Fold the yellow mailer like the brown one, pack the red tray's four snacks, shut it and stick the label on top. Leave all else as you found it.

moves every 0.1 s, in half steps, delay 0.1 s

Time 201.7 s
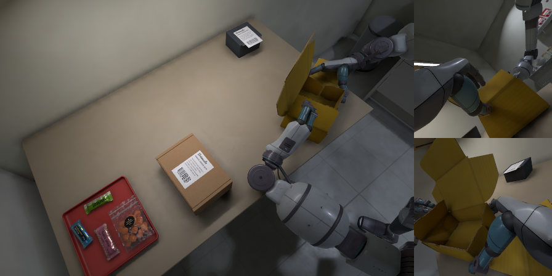C563 R604687393457550425413501550119t521475645i530643643m507641648e759631421 L570664351541531586466592482054t521482654i530408655m506407655e621664234

L498506499t502484497i500512497m500507498
Ri500495503m498493502 L497506501t502476495i500516496m500509498
L500506500t502482497i500509498m500506499
L500506500502500501500t500507502i500489503m500495502
L500506500t499515503i500486503
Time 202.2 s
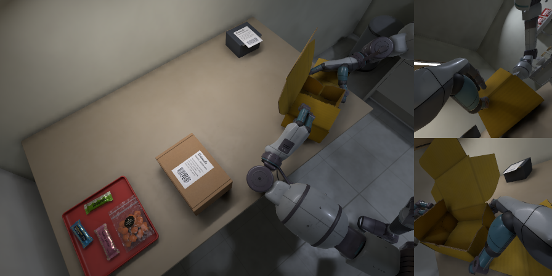C563 R604687393457550425413501550119t520475645i530643644m507641649e760631421 L570665350541531586466592482021t522462650i529423652m506416653e621664234

L499506502499500502500t499517503
L499506502t499510501m500498500
L499504502496500505500t499506501
L500506500495498506500t500502500e493496486
L499504502492496507500
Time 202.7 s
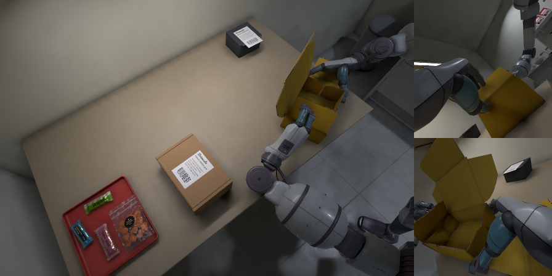C563 R604687393457550425413500550119t521475645i531643644m506641648e759631421 L570667351540533585464591481050t521480654i530410654m506409655e621664234

L499506502487496509500t500498500
L503502503483494512500
L502500505480494515500t500493499i500503500m500501500
L503502503483496512500t501489498i500505499m500503499
L501500503490496507500t501489498i500506499
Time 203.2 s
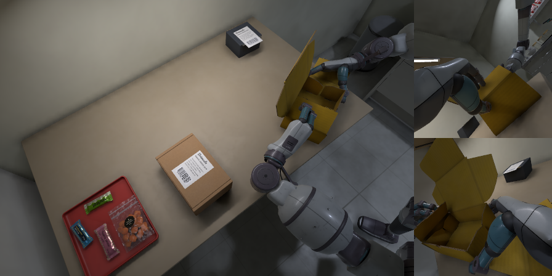C563 R604687393457550425413500550119t521475645i530643644m506641648e759631421 L570668351532549581455583467046t521476653i529410654m506410654e618663226

Lt500501500i500498500m500499500
Li501496501
Li501495501
Li501496501
R500500500500500500500
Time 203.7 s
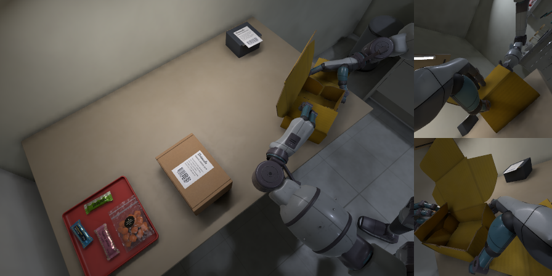C563 R604687393457550425413500550119t521475645i530643644m506641648e759631421 L570668351530552580455582464045t521475653i530408655m506409654e619663225

Li500499500
hold
Li499501500
hold
Rm500494501 L501500503494498504500t500498500i500503500m500502500
L505502509473492516500t500496500i500506499m500505500
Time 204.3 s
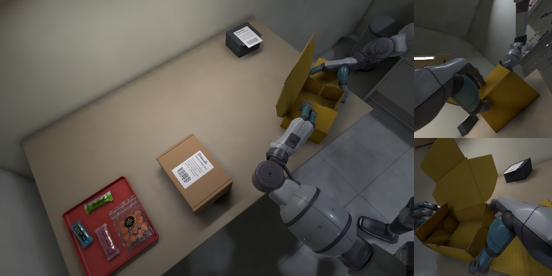C563 R604687393457550425413500550119t521475645i530643644m506641649e760631421 L570668351529553580454581463046t521475653i530408655m506410654e618663225

L507504514454486529500t500496500i500507499
L510504518447482535500t500496500i500506500m500505500
L510510516448482536500t500497500i500505500m500505500
L509514515453482536500t500497500i500505500e455446468
L508520512461484537500t500497500i500501500m500505500e462452478
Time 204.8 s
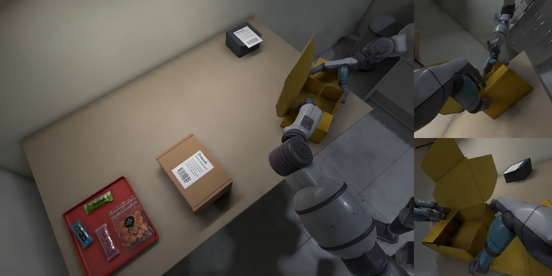C563 R604687393456550425414500550119t521475645i530643644m506641648e760631421 L571671354502583555444547431034t522470653i530414655m506417654e611655216

L506526507471484535500t500496500m500505500
L505532502481486533500t500496500m500505500
L504530500490490533500t500496500m500499500
Rt500511504i499493502 L503528499495492531500t500496500m500499500
L502526496500492529500t500496500
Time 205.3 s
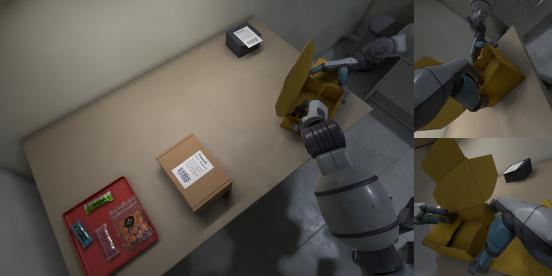C563 R604687393456550425414500550119t521475645i530643644m506641648e760631421 L570678355467587536445513418027t522464653i530414655m506420654e606648210

L502524496503492528500t500496500
L502520495504494526500t500496500
L502518496505496522500
L500518496504496520500t500497500
L501520494504496520500t500499500i500503500
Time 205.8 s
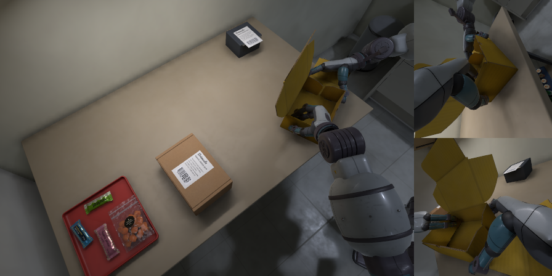C563 R604687393457550425413500550119t521474645i530642643m506641648e759631421 L570681354448577537448505415023t522460653i530413655m506419655e610653205

L499518493503496517500t501489497i500510498m500505499
L496516494503496512500t502479493i500518496m501509497
L495514496t503474490i500520494m501511496
L495510496t503477491
Lt504478491i499518495m500511496
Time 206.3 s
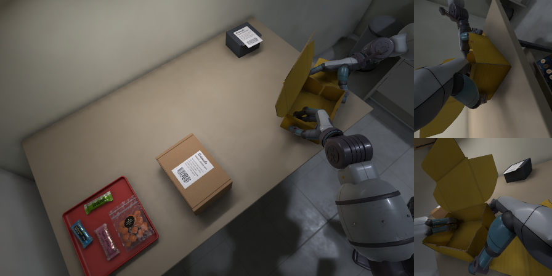C563 R604687393457550425413500550119t521474645i530642643m506641648e759631421 L570683353440570538449503414013t520453651i530418654m506421654e613656203

Li499517495
Lm500511496
Lt505479492
Rt499507503i500497502m500497501
R498504499500498500500t500501500i500499500m500499500
R496506498502496501500t500499500i500500499m500501500
R495506496t498499499i500500499m500501499
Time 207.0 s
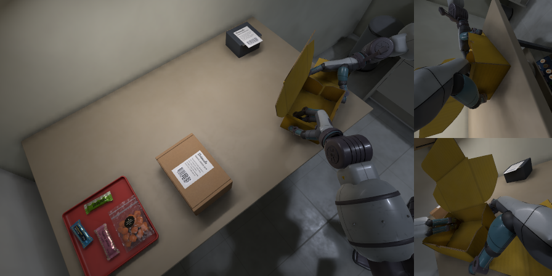C563 R604687393457550425413500550119t521474644i530643643m506642648e759631421 L570683353440570538449503414012t520453651i530419654m505421654e613656203

R494506493503496499500t501498499i500501499
R494508493t499499498m500501498
R502504505503496499500t498496498i500504497m500504497
R518490537505498498500t496490493i500511491m500510491
R536474567509500495500t498488488i500515488m500511490 Lt507479492
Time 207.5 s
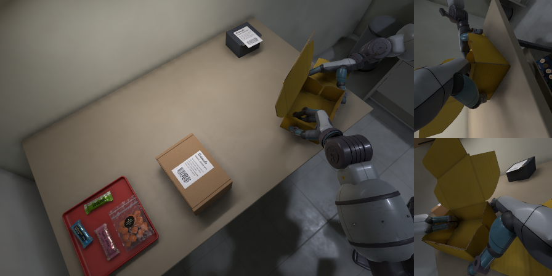C563 R604688393460552425411499547119t521469642i530647640m506645645e759631421 L570683353440570538449503414011t520452651i530420654m505422654e613656202

R548460583512500492500t501490490i500511492m499513488
R552452583515500491500t502494494e540416529
R552444579519500491500t502496496i500501500
R551438567524498496500t501498498
R554432545528494506500
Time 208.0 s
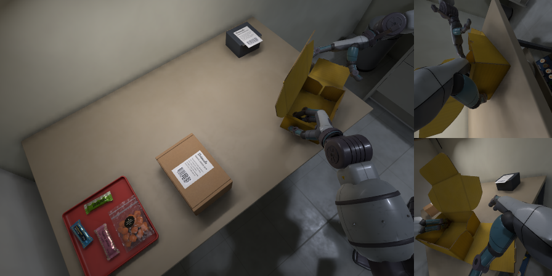C563 R615678412463563431412499547119t521457631i530660630m506660632e768615426 L570683353440570538449502414011t520453651i530420654m505422654e613656202

R553426524532488517500
R547430504536478523500
R534442489539470525500
R519464473538464524500
R509480467534462522500e504516495
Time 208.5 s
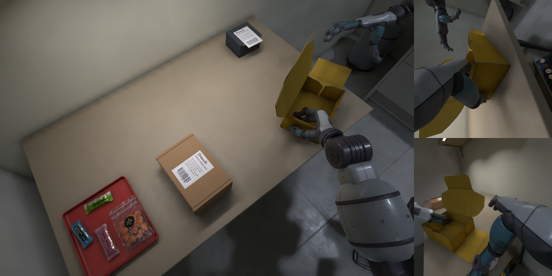C563 R628659418461578450408471526119t521457631i530660630m505660632e782598427 L570683353440570538449503414011t520453651i530420654m505422654e613656203

R504488467529464518500e497524497
R501488474524472515500e497520497
R502494481516480509500e497518497
R501496489508488506500e496512498
R500500496504494502500e498506499
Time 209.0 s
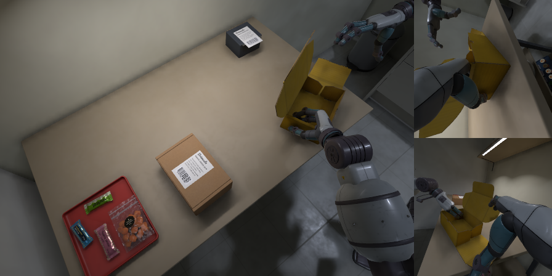C563 R629657411463583458410457495119t521457631i530660630m505660632e782602426 L570683353440570538449502414011t520453651i530420654m505422654e613656203

Re500500500
Lt508480492m501511495
hold
hold
hold
R500498500
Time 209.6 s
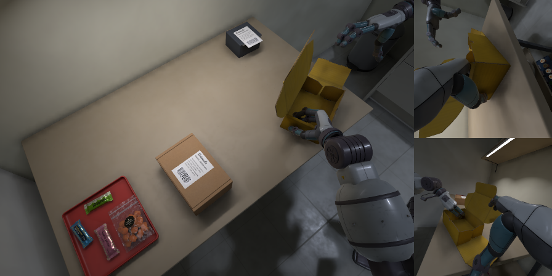C563 R629657411463583459410457493119t521457631i530660630m505660632e782602426 L570683353440570537449502414011t521452651i530420654m506422654e613656203

hold
R500498500
hold
R500500500
hold
Rt511505505i501502500m500501500
Rt548534513i503507497m500506501
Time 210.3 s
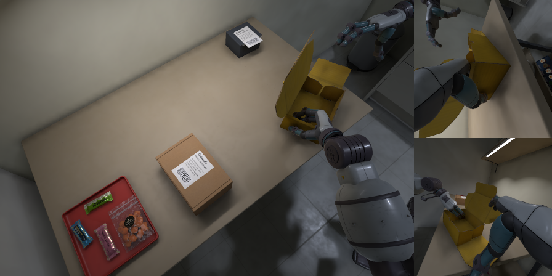C563 R629656411463583459410457493119t523457631i530660630m505660631e782602426 L570683353440570537449502414011t521452651i530420654m506422654e613656203

Rt577575504i505509495m501518500
Rt572612479i506514491m501524496
Rt525625455m501518496
Rt480600454
Rt470555473i501501498
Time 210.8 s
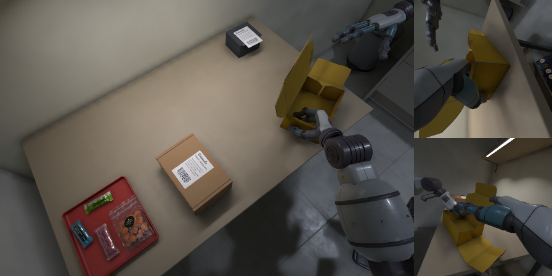C563 R629656411463583459410457493057t602604600i537677620m506687628e782602426 L570683353440570537449502414011t521452651i530420654m506422654e613656203

Rt482518493i500486512m500495505 Lt509480493
Rt494495510i497432527m500460524
Rt490480523i494386497m500393515
Rt477468528i494397449m501373461
Rt467469522i493447435m501412428
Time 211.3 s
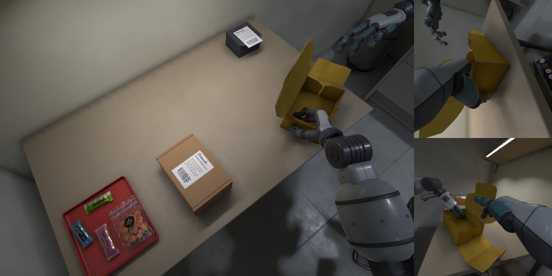C563 R629656411464583459410457493000t580609610i536580637m506608653e782602426 L570683353440570537449502414011t521452651i530420654m506422654e613656203

Rt472477510
Rt488486502
Ri500500496m500500493
R498500499t499498500
R484500482511492501500 Lt509484495i500513496m500510496
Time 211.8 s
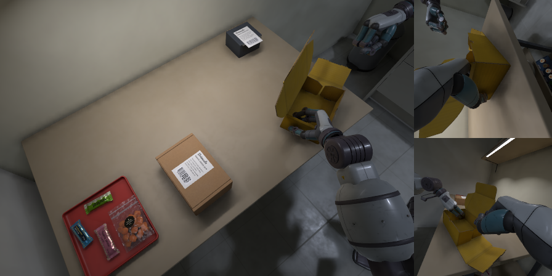C563 R629656411463583459410457493000t549582626i530552580m507550580e782602426 L570683353440570537449502414011t521452651i530420654m506422654e613656203

R465500456525480498500t499498499e460544501 Lt509487496i500511497m500509497
R449502437536472494500t498499500e437572498 Lt508489496i499509497m500508496
R443502432540470494500e419572498 Lt508490497m500507497
R439500431542470495500t497500500 Lt507490497i499508498
R440500429545468494500 Li500507498
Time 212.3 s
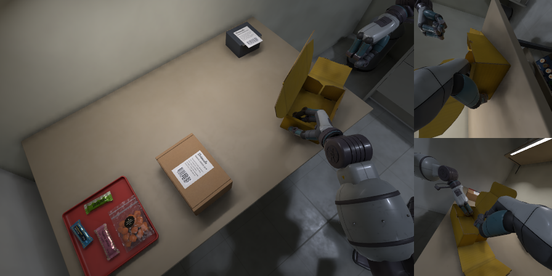C563 R619657398473593475413465465000t549580626i530552580m507550580e770614426 L570683353440570537449502414012t522454652i529420654m505423654e613656203

R438500428542468495500t498500500 Lt506490497
R435504431538472498500 Lm501506497
R427508434531476503500
R416510438523478506500 Lt505491497i500506498
R409514439518480508500i500501500 Lm500506498
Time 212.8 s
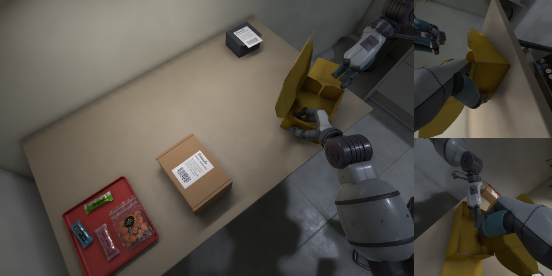C563 R602658381478597501426483435000t548579626i530552580m507550580e742626425 L570683353440570537449502414012t523454652i530420654m506423653e613656203

R407518440517482510500
R406518442517484512500
R406518442515484511500t499500500
R409518445515484511500
R414522448513484510500e418512463
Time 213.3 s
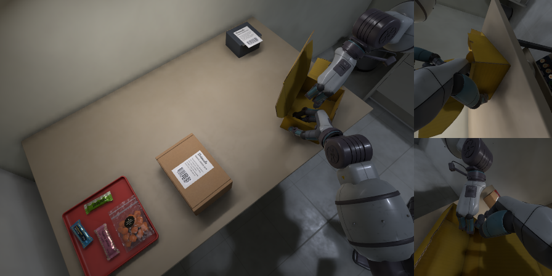C563 R577663366469595510438488422000t548579626i529553579m507550580e714635415 L570683353440570537449502414012t523454652i530420654m505423654e613656203

R435530459509488509500
R467544481
R493550497
R501540503i500499500
R503528503 Lt504492498
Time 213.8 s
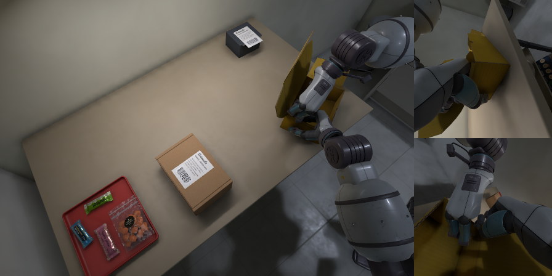C563 R565673360464592514444491417000t548579627i529553579m507550580e702640408 L570683353440570537449502414012t523454652i530420654m505423654e613656203

R503522503
R502524505502500501500t499500500
R504530506t499500501
R503538508
R503544508t499498504i500500501
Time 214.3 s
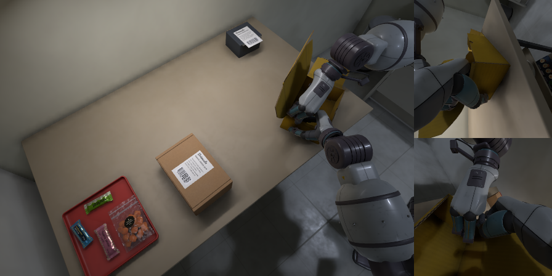C563 R566674361463592513444490418000t547582622i529553579m507550580e704640408 L570683353440570537449502414011t523454652i530422653m505423654e613656203

R504546506 Lt503491497
R501546503t499497505 Li500503500
R499540502t499496506i500500501 Lt503491498
Ri500501500 Lt503492498
Rt499496507 Lt503491498i500502500m500503499
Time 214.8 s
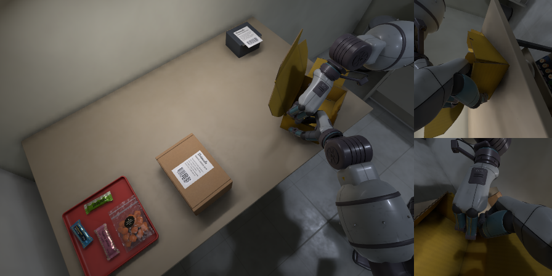C563 R566676361464593512444489418000t546582622i529554579m507550580e704641408 L570683352440570537449502414006t523453652i530426653m506426653e613656202

Rt499495508i500500499 Lt503490497
Rt500494509i500500499 Li500503499m500504499
Rt500493510i500500499
R497526501t500493511i500500498
R495508496506500501500t500492511i499500498
R497486497t500491511i499501498
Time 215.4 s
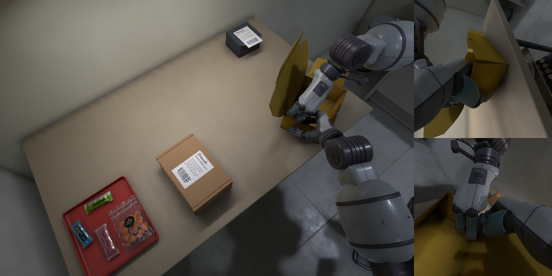C563 R566675361464593511444489418000t546582624i530556578m507550580e704641408 L570683352440570537449502414005t522453652i530427653m505427653e613656202

R505464504t499492508
R514444517i500501499 Li500503499
R524432524t500502497i501498501
R525442522t501504494
R518464515t501505493i501498501 Li500504499
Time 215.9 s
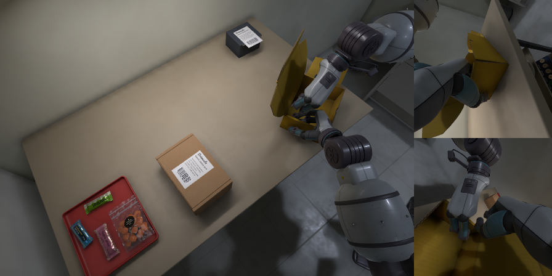C563 R569665363464592514444490417000t546574634i529557577m507550580e705637411 L570683353440571537449502414005t523452652i530427653m505426653e613656203

R507486508t501502497
Rt500502498
hold
Rt499502498
R500502500i500499500
Lt502491498i500505498
Rt500502499
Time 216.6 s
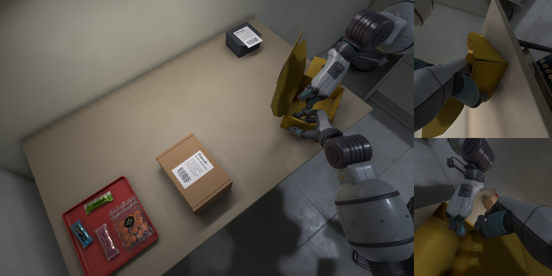C563 R571659365464592514444491417000t547578627i530555577m507550580e707634413 L570683353440571537449503414005t523452652i530427653m505426653e613656203

R500504500
hold
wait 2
Rt499500501i500496505m500500501
Rt498487513i499491530m500497514
Rt491456527i501511563m500513549
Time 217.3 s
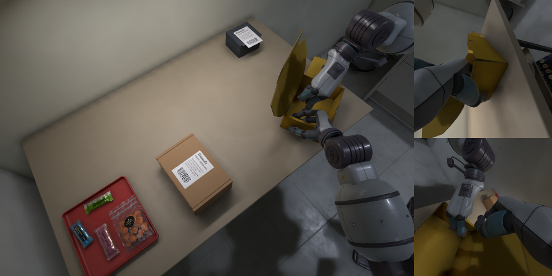C563 R571660365464592514444491417000t547577629i530552579m507550581e707634413 L570683353440571537449503414005t523452652i530426653m505426653e613656203

Rt481431524i502556572m499552568
Rt477431509i502582548m499579555
Rt484452498i499565512m499566525 Lt501491497i500506498m501504499
Rt490475495i498530498
Rt495490497i499509498m500512499
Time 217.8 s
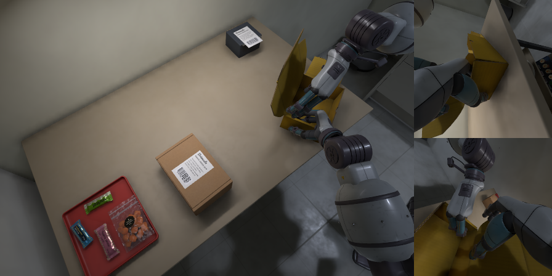C563 R571660365464592514444491417116t524490653i530627654m506626655e707634413 L570683353440571537449503414005t523452652i530426653m506426654e613656203

hold
hold
Rt500499500
hold
hold
hold
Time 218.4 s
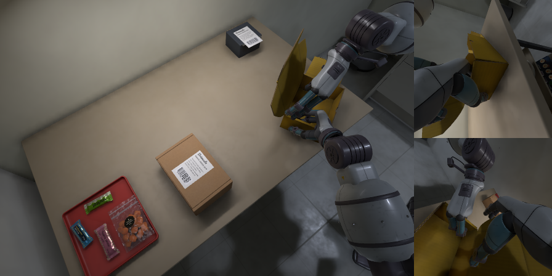C563 R571660365464592514444491417119t521486652i530630653m506630654e707634413 L570683353440571537449503414005t523452652i530426653m506426654e613656203

R537496526494496489500t500501500i500497501m500499500 Lt501492498m500503499
R574492554487492476500t500504501i500491501m500495500 Lt500497499i500503499m500502500
R593488571482492472500t500507501i500488501m500492500e560464538 L499502502t500501500i500499500m500501500
R593492571479492473500t500509501i500488500m500490500e558468533 Lm500499500
R583494578481494478500t500510500i500490500m500489500e559474529 Li500499500
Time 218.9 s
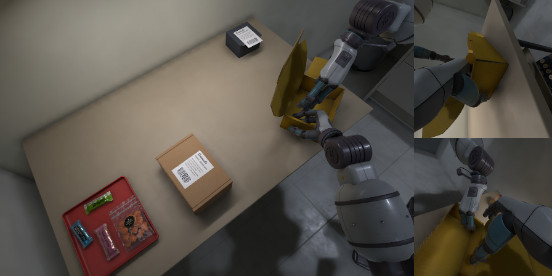C563 R584659373475597506447491416112t522490653i530621654m506625654e715630418 L570683353440571538449503414006t522453653i530426653m506426654e613656203

R576500585481496485500t500510500i500490500m500489500e562482524 L500502500t501500500i500499500m500498500
R570502593482498492500t500511500i500490500m500489500e568486520 L500498500t500502500i500498500m500498500
R564506600481500498500t500511500i500489500m499489500e570488514 L500492500498500499500t500508500i500493501m500494500
R561508603481502502500t500511500i500489500m499489500e568490511 L507472499491496487500t499514500i500489501m500492500
R560508604481502502500t500511500i500489500m500489500e562490509 L512448499484494473500t499511500m500494500
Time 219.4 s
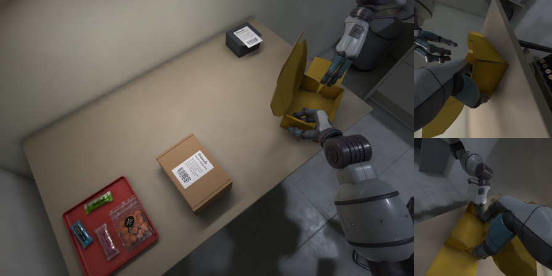C563 R605658397484598487448480417075t522508653i530602654m506606654e736625424 L570683353441572536450502414017t522458653i530420653m506421654e612655204

R560510604481502502500t500511500i500489500m500489500e554492507 L513432500478494461500i500495501
R558512604480502504500t500510500i500495500m500489500e544494505 L512432499475496458500t500502501i500499501
R556516603477498507500t500510500i500496500m500495500e529502500 L510434498474496455500t500501501i500501501
R553522601475494511500t500508500i500497500m500495500e511512494 L510440498475496453500i500502500
R539544577480494511500t500503500m500497500e494524489 L511456505482488457500i500503500
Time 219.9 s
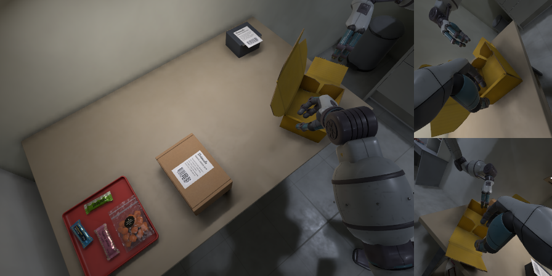C563 R621661423478592468450462423046t522524653i530590654m506592654e746625425 L574667351468593518454501411032t521467653i530414655m506416654e601643216

R524566548485494509500t500498500i500501500m500501500e482532485 L512472517488478464500
R508582521489496506500t500503500i500497500m500499500e475538482 L515488525493466466500
R500586504t500501500i500499500 L519496531497458468500
R497558497498500499500t500502500m500499500 L518500532498454471500
R499520497500500500500t500508499i500496500m500497500 L518500532499456473500
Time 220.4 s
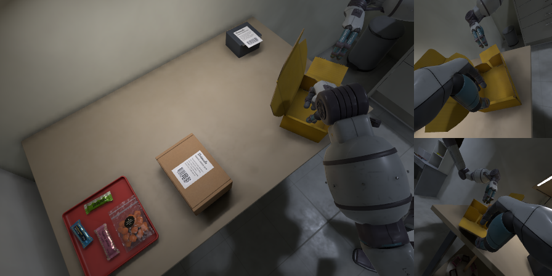C563 R625677432473586457455450426041t522527653i530587654m506590654e742632421 L579663355494600507476505403031t521467654i530416655m506416654e601643223

Rt500501500i500501500m500499500 L519502531501456474500
R501500498 L519508531500458476500
L512534521499468482500
Rt500498500 L507564514501480489500
L504594506
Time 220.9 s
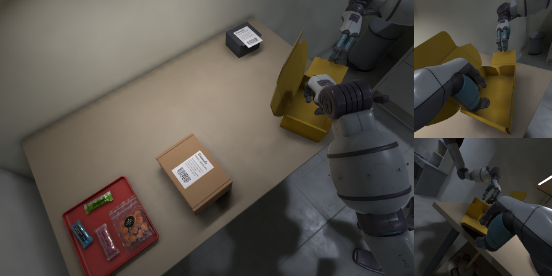C563 R625679432473586457455449426039t522529653i530588654m506588654e741634421 L584665363514599508514506401031t521467654i530416655m506416654e606648229

L502602501
L501586498
L501564498e515516491
L500544500
L498534499
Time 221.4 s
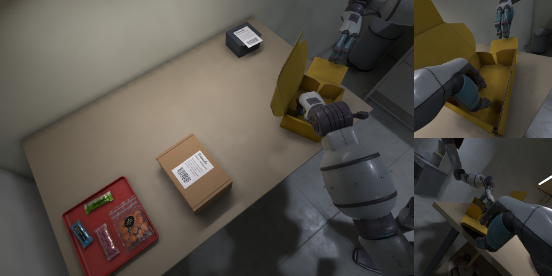C563 R625679432473586457455450426040t522528653i530588654m506588654e741634421 L585687364516598509518506402031t521467654i530416655m506416654e612657227

L501534498t499501500
L500534500
Lm500500501
hold
Lt498502501
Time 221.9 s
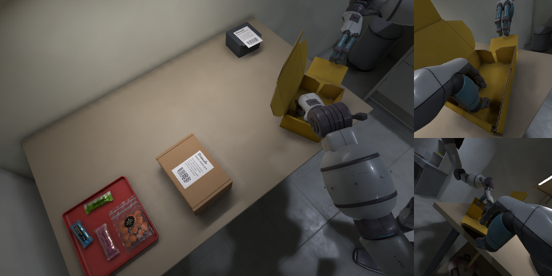C563 R626679431473586457455450426040t522528653i530588654m506588654e741634420 L585687364515599508518505402030t522467653i530416655m506417654e612656227

hold
R494502504
R491502505
R493502506 Lm499498502
Lt497502501
Lt497503501
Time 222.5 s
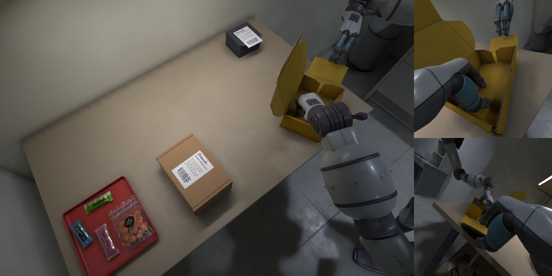C563 R625679432473586457455450426040t522528653i530588654m506588654e740634420 L585687364515599508518505402030t522467653i530416655m506417654e612656227

hold
R490510493497500501500 Lm500497502
R479528473494500504500 L498532499499500497500
R472540456489500504500 L500528500497500497500m500496502
R469534453489500504500 L500526500495500496500
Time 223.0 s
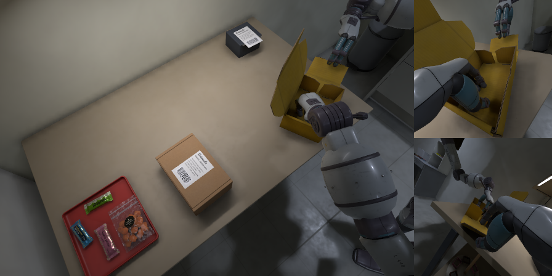C563 R623682428472585455456447428040t522528653i530588654m506588654e740636419 L585687364515599507518505402030t522468653i530416655m506418654e612656228

R472520456491500505500 L500524500495502498500m500495502
R474508460493500506500e496516489
R477504463494500504500e497510492 Lt497502500
R479504469 Lm500493503
R484504477
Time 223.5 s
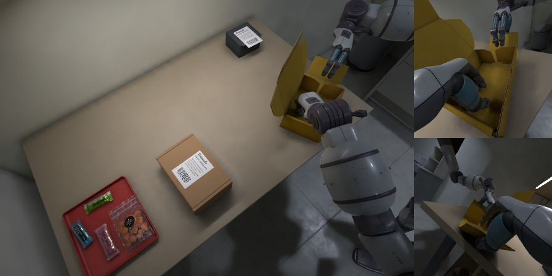C563 R616685416469580449458440431041t521527653i530588654m506588654e737642415 L585687364515599505518503402030t522468654i530416655m506418653e612655229

R492504490 Lm500493503
R495498496 Lm500492504
R497490497t500502500
R495480496
R494474493501500498500t500503500 Lt496501500m500491504
